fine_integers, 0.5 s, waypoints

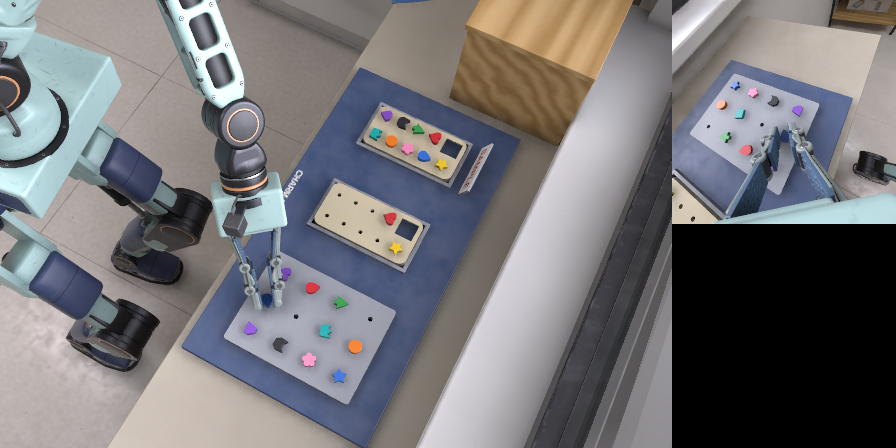R 467 -90 48, 32 -50 -81, -85 -53 -1, 16. Camera 672 -401 1098, -13 39 -91, 94 35 2
46686,-9036,4783,23898,-13319,7846,1597

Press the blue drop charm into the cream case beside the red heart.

47236,-8240,6779,24122,-13026,7927,0
